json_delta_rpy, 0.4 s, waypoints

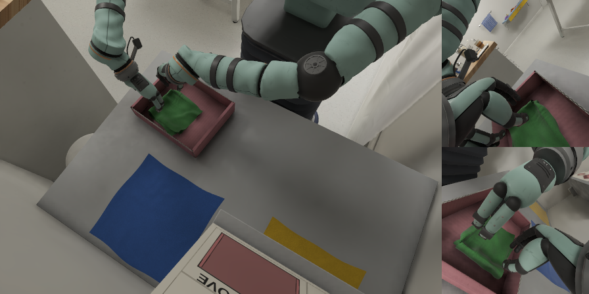R 449 -241 876, 0 1 -100, 15 99 1, 25, tips 12 20 105, 18 58 105, 4 58 105. L 376 -224 892, 0 0 -100, 1 100 0, 26, tips 13 -20 104, 18 -58 105, 3 -59 105. Base. Camera 674 181 1598, -28 -23 -93, -57 82 -3

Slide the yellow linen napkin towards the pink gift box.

{"right": {"position": {"x": 0.0, "y": 0.2, "z": 0.0}, "thumb": {"thumb_x": 0.1, "thumb_y": 0.2, "thumb_z": 0.2}, "index": {"index_x": 0.0, "index_y": 0.1, "index_z": 0.0}, "middle": {"middle_x": 0.0, "middle_y": 0.1, "middle_z": 0.0}}, "left": {"position": {"x": -0.4, "y": 2.2, "z": 0.3}, "thumb": {"thumb_x": 0.2, "thumb_y": 0.1, "thumb_z": 0.0}, "index": {"index_x": 0.0, "index_y": -0.1, "index_z": 0.0}, "middle": {"middle_x": 0.0, "middle_y": -0.1, "middle_z": 0.0}}}
